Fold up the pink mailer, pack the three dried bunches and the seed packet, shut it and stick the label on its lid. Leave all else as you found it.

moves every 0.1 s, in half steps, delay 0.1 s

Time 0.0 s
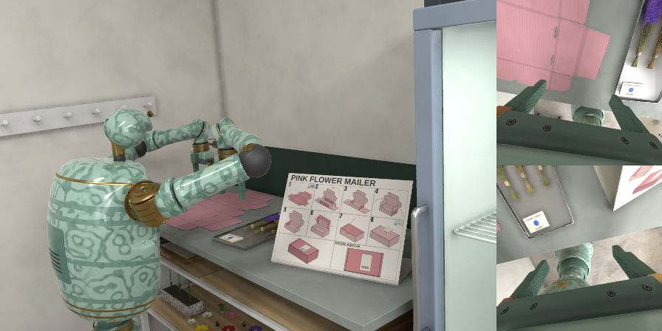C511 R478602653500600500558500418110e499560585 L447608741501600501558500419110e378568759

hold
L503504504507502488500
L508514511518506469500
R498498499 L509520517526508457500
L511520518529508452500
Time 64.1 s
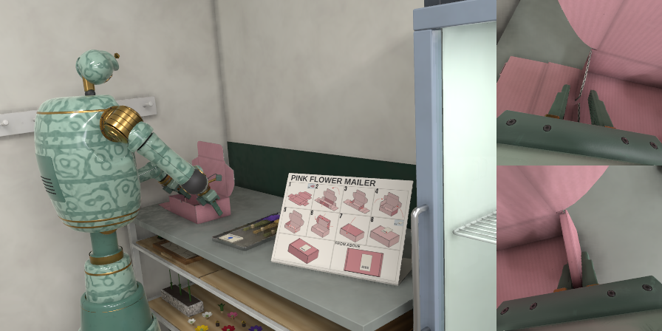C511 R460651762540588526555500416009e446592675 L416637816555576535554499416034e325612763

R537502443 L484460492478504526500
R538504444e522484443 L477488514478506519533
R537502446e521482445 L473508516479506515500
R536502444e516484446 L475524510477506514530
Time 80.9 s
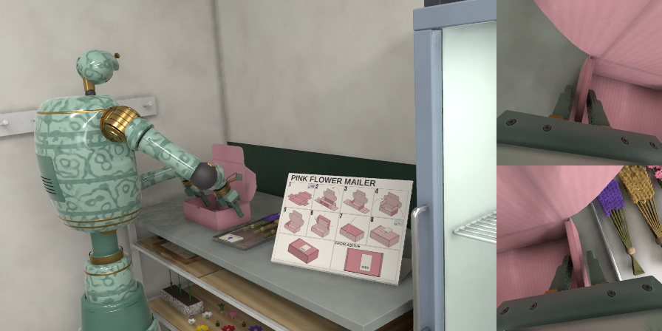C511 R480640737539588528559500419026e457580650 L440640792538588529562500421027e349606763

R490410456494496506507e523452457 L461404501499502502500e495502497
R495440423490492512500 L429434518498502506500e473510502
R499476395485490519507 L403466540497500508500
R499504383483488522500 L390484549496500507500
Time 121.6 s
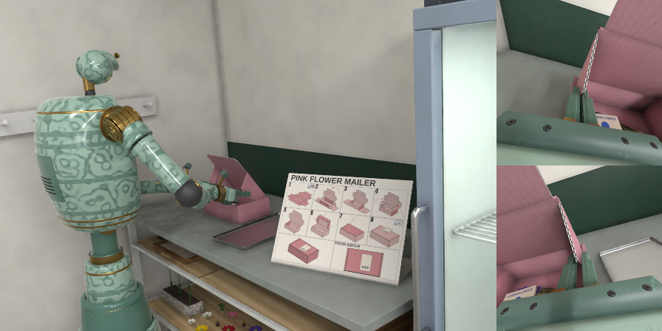C511 R491626749579522557558501419018e442595648 L453626799576523560562498422002e338608773

L500500500
R498498499
R474494481502500501500
R438488453502500501507
R430466443496496507500e491484432
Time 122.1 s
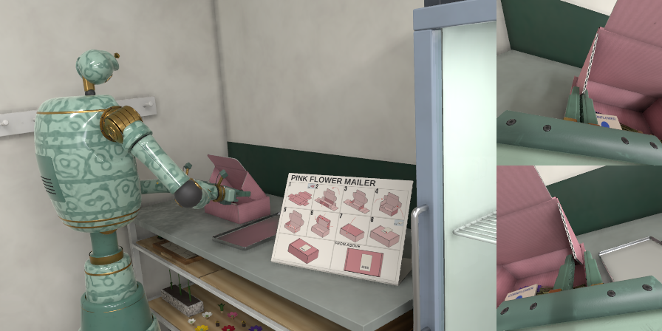C511 R487625746579523557558502419018e440595642 L453626799576523561563498422002e339608773

R448440452489486514508e524452430
R472428466480474520500e553422436
R491426477473464523507e569396447
R496430483469458526500
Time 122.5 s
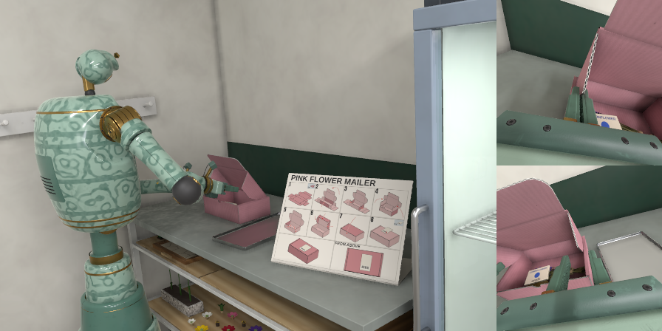C511 R477613736567538564569501427039e449580629 L453626799576523561563498422002e339608773

R498434485468456527508
R500436486469456523500
R503440488469454518509
R503444495472450510500
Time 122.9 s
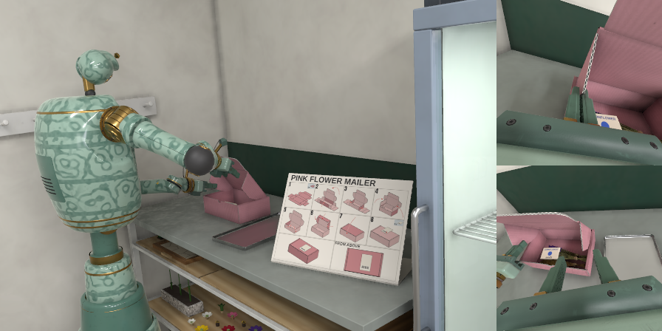C511 R477599733537563568588500452056e459556623 L453626799576523561563498422002e339608773

R501450506477446499508
R503458521479446491500
R506464539480448487507
R507470559479448484500
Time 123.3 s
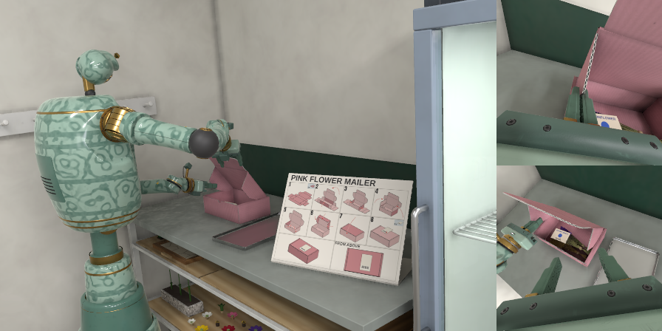C511 R478590734514574566599495484064e463551626 L453626799576523561563498422002e339608773

R509476572478448483507
R509478582478450483500
R512480593479452482507
R511488597477452480500
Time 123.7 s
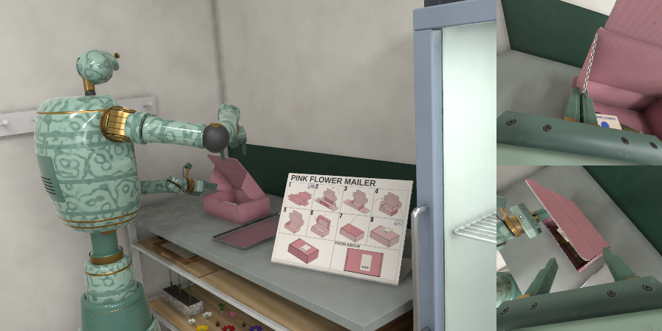C511 R480584752498585553594483530085e471549657 L453626799576523561563498422002e339608773

R512490603477452480500
R510494577482466484500
R503498535494486491500
hold
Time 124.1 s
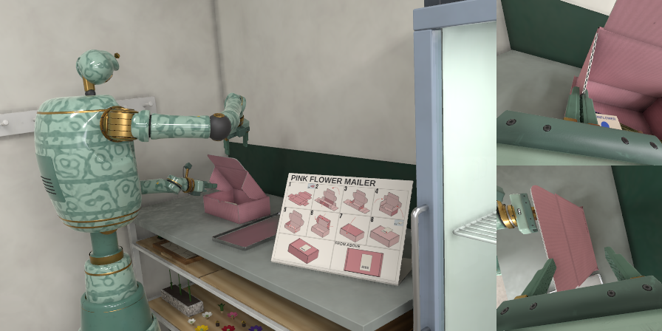C511 R482582770494592539579480558085e470545679 L453626799576523561563498422002e339608773

hold
hold
hold
R485528519496500502500
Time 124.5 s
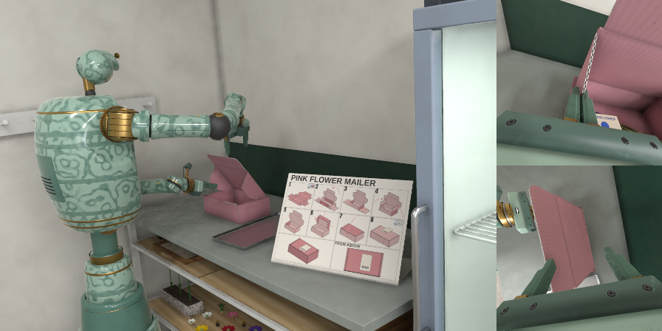C511 R482583770495592539578479559085e469545680 L453626799576523561563498422002e339608773

R472552532494498506500
R466552516496498507500
R467542488496500507500
R472544477496500507500 L499498497500500500500
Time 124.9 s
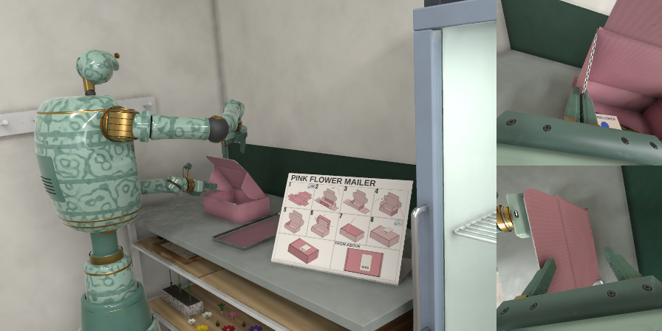C511 R478591774491593536578484560085e467549684 L453626799576523561563498422002e339608773

R477552480495500508500
R488556490494500506500
R497556498496500502489
R503550502
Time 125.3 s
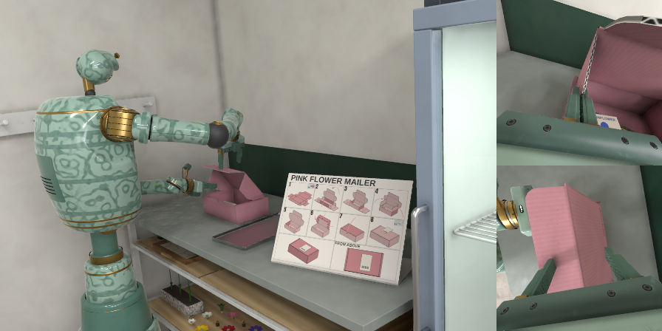C511 R473602771486594532579491560085e466555683 L452626798577521560562498422002e338608773

R508544505502500497477 L502498501
R510538506504500493500
R507530507508500491477
R508524505511500486500
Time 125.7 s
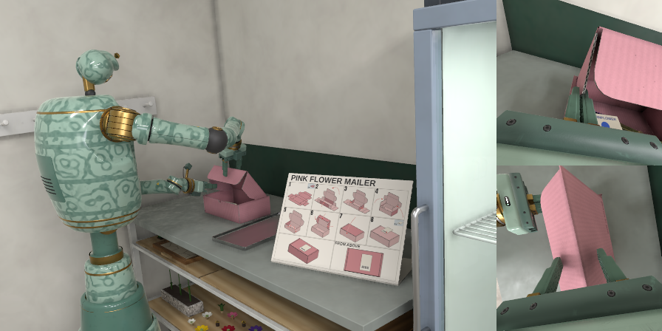C511 R475610772488593534579488560048e465559683 L453626799575523562563499423002e339608773

R507524504512500484500
R505522503508500488500
hold
hold
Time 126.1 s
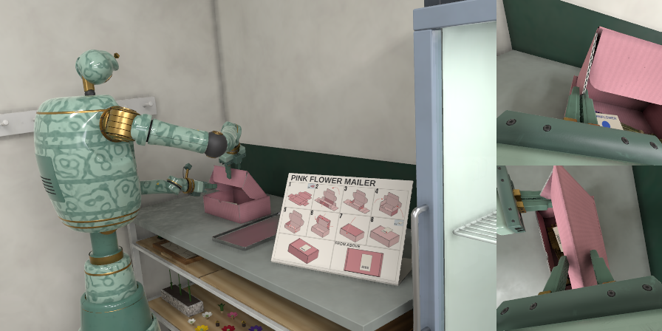C511 R476611773497591541577476559039e465561680 L452626799575523561563499423002e339608773

hold
L501496498499502497516
hold
hold
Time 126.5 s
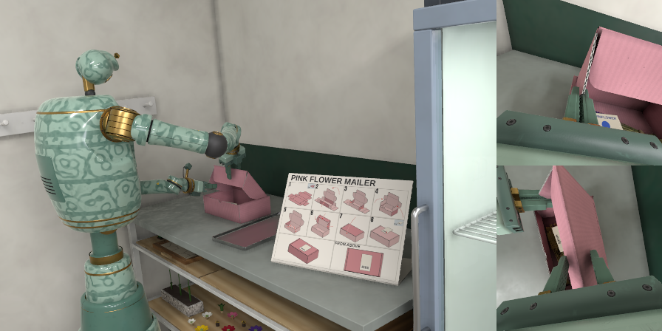C511 R476612773497591541577476559039e465561680 L453625799576522561563498422018e339608773

hold
L495500497
L472494480
L449486465499500502506
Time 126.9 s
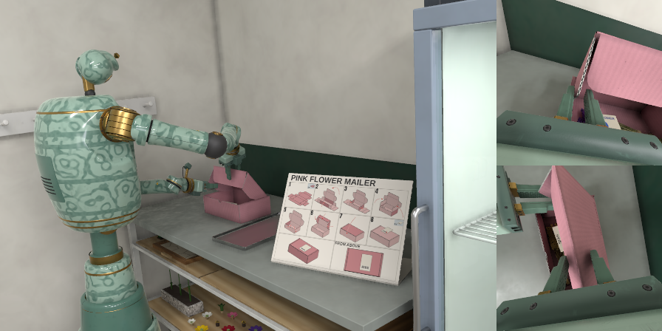C511 R476612773497591541577476559039e465561680 L452625798576522561563498422018e336609772

L429478474495500508500
R499508497501500498500 L420476499488502519514e432506509
R493516493506500490500 L423482543478502534500e447496538
R489524488515502481500 L434490581471502545506e477488554
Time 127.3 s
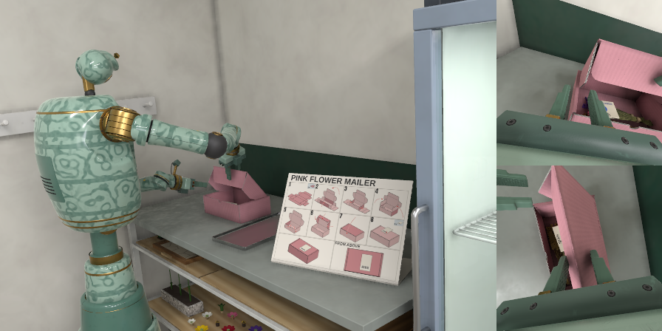C511 R476613773497591541577476559039e465562680 L438621794575530559562498422032e325611771

R485530486517502478500 L461496601466502549500e521480561
R485532486518500476500 L487498598465502547500
R486532489520500477500 L499496561476502530500
R488532490520500477500
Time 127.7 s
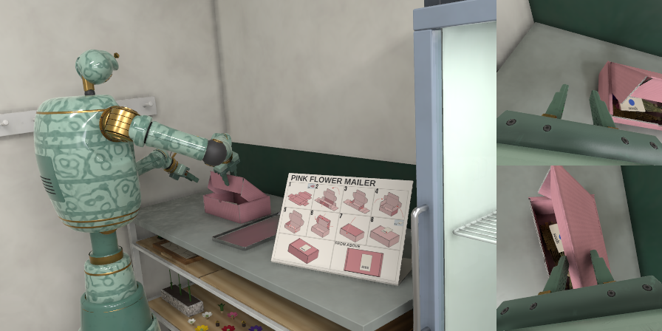C511 R473619770514583554570454554039e464570668 L428620815557569545561500421038e329606785

R488530490520500477500
R489530491520500477500
R491532492518500476500
R493530493517500478500
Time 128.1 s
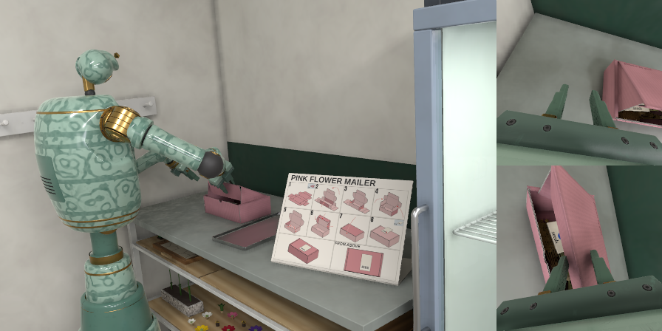C511 R470624769526572564561437547039e460576662 L428620816556571543561500421038e330606785

R496518495510500488500
hold
hold
hold
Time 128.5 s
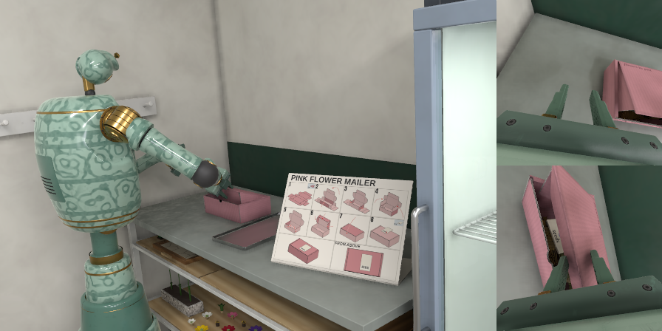C511 R469628768533564569554427542039e456582659 L428620816556571543561500421038e330606785

hold
L498500499
L498498499
L498498499
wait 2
R498500499492500509503
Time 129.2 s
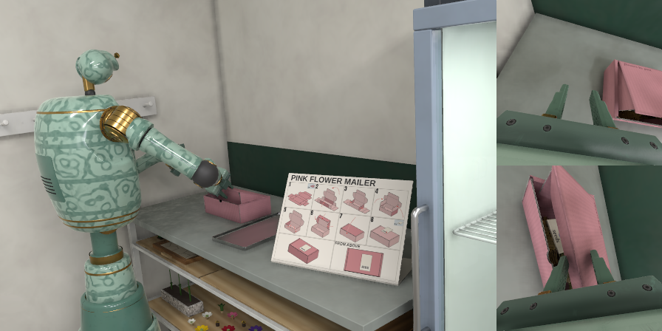C511 R469628768533564569554427542039e456582659 L428620816556571543561500421038e330606784

R497498498484500521507
R496494500482498524500
R496494500480498523503
R494496498479498525500
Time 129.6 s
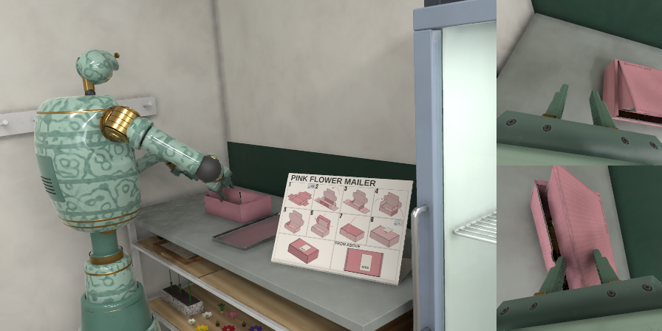C511 R469628768525574563562438548047e460577662 L428620816556571543561500421038e330606784

R494496498479498525511
R492498495479498525500
R489498491479500525512
R484500488479500525500
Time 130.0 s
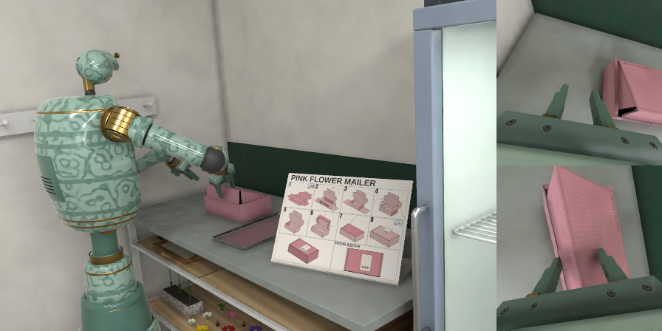C511 R468627767507587549572461557073e463570669 L428620816556571543561500421038e330606784

R483500489482498524516
R481512485485500519500
R481522485490500512500
R484532488
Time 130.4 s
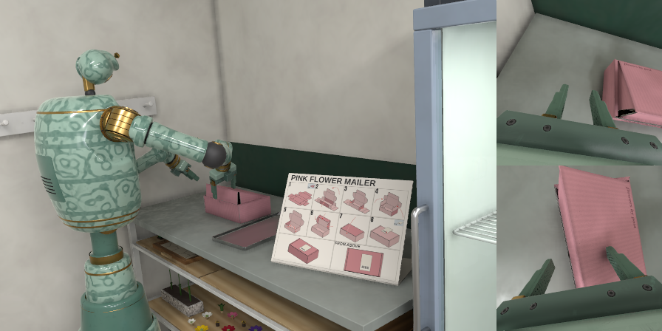C511 R465628765494592539577479560090e464569671 L428620816556571543561500421038e330606784

R490534494498500503500e496508500
R493534496
R497528498
R497520498
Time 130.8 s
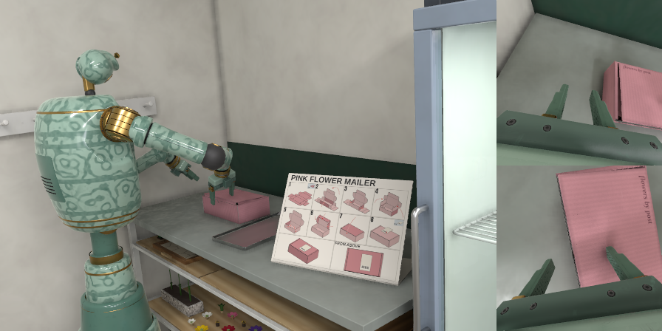C511 R462635763491592537577483561090e462571672 L428620816556571543561500421038e330606784

R498512499
hold
hold
R498508499
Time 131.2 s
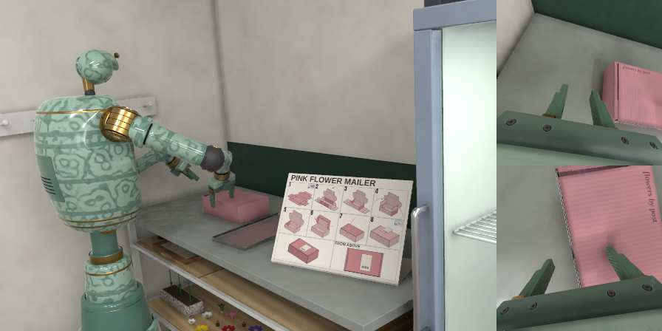C511 R462637763492592538577482561090e462572672 L428620816556571543561500421038e330606784

hold
R498502499 L499496497
R499474497 L498480492
R502440494496504502507 L495464485
R520410484492530502500 L491454480
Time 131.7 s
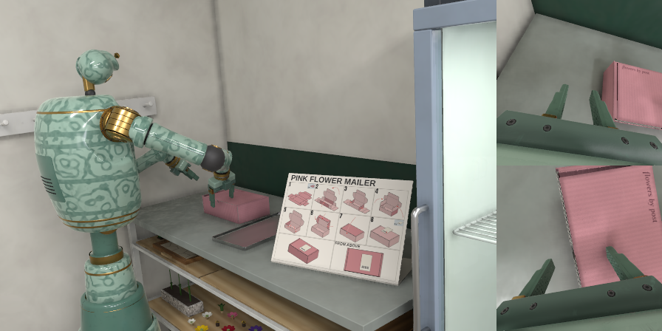C511 R462633762492593537578483561094e464569671 L428617815556571543561500421038e331607783

R536400471485558505505 L491452480
R545400463483572508500 L493454481
R548406462484574511500 L496454481
R547416464485574512500 L493454481
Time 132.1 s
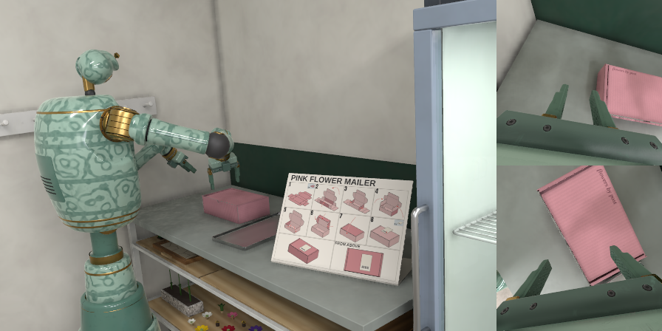C511 R469614757501595531595490530103e468558669 L426608811556571543561500421038e334607780

R540428467486570510500 L492458483e523498486
R526456478491544506500 L496474488
R510484492496516502503
L500500500
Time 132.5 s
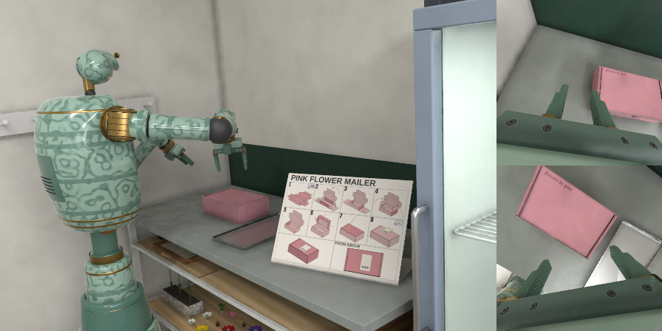C511 R477599750506598521599498484102e471546667 L425600807556571543561500421038e339607777

hold
hold
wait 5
R500496500
R507488504503504499500
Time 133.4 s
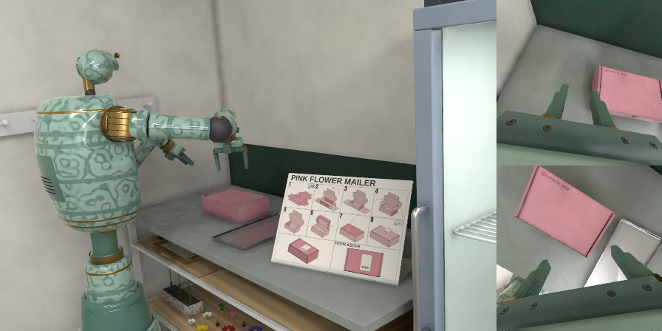C511 R477599751506598520599498483105e471546668 L425600807556571543561500421038e339607777

R517472514507512497500e500500504
R532452525512520496500e499502509
R542434531517530496500e499502513
R553418532519540496500e498500518
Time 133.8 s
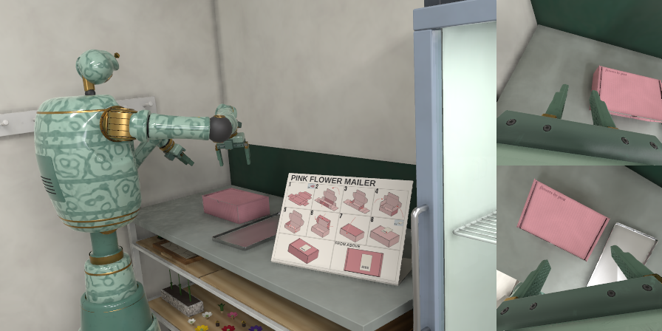C511 R482591754510596526596497472106e471546669 L425600807556571543561500421038e339607777

R563404528523546498500e497504524
R571394519527554503500e497502524
R576392508531560508500e497500524
R578396493532566513500e495502526
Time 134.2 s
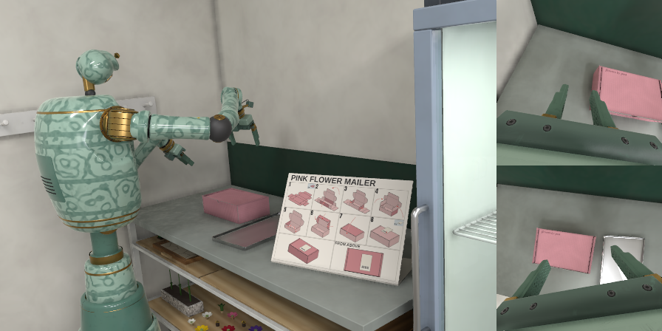C511 R495573759520592535582504443106e470546673 L425600807556571543561500421038e339607777

R579406477532568521500e494508525
R578422464530570527500e494506525
R571444455530568531500e495506523
R564464448527566536500e493508519
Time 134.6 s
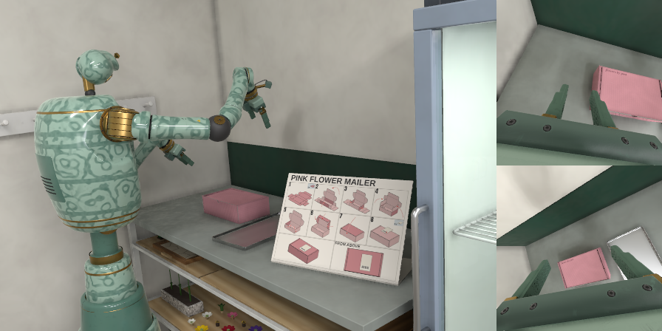C511 R514551754526586545535535413106e469547680 L425600807556571543561500421038e339607777

R554484445523562538500e493510519
R542502449519556541500e494508517
R533516452516548539500e494510517
R523524460512540536500e493510515
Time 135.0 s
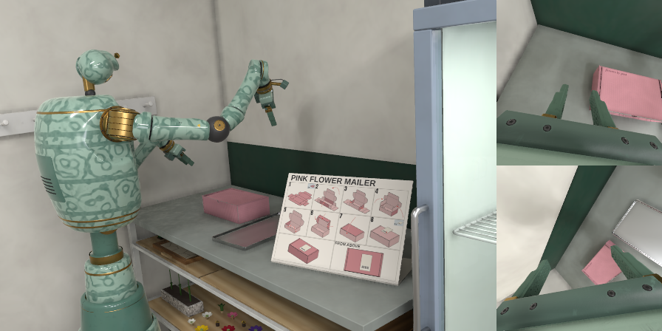C511 R525549742521585549482552417106e468549684 L425600807556571543561500421038e339607777

R516528468510534533500e495510511
R508526477505526525500e496508509
R504520483503516518500e497504505
R501510491501508510500e498500503
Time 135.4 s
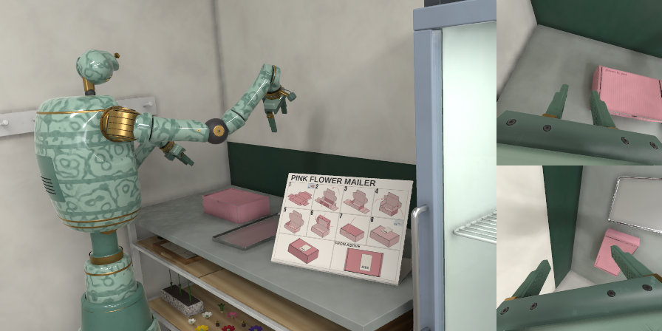C511 R528555736512586550452550427105e467550686 L425600807556571543561500421038e339607777

R499502497501504503500
hold
R498498499500500500500
hold
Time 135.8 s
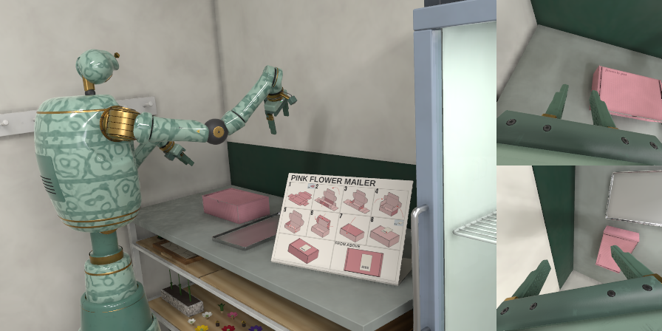C511 R528556735511586550449548429105e466550686 L425600807556571543561500421038e339607777

hold
B500498500
B499496501
R501500498 B498492502
B497489503
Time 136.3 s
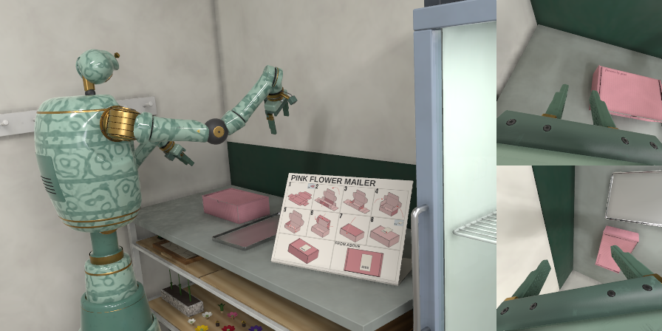C511 R528556735511586550449548429105e467550685 L425600806556571543561500421038e339607775

B497486504
B496483504
B495479505
B494477506
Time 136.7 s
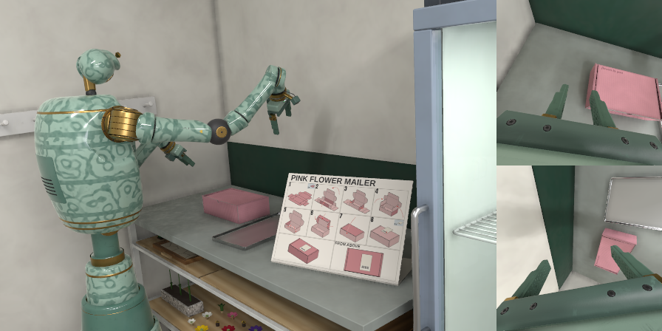C511 R531556731510586550450548428105e471550679 L427600801555571544562500422038e342607768

B494474507
B493471507
B493468508
B492466509
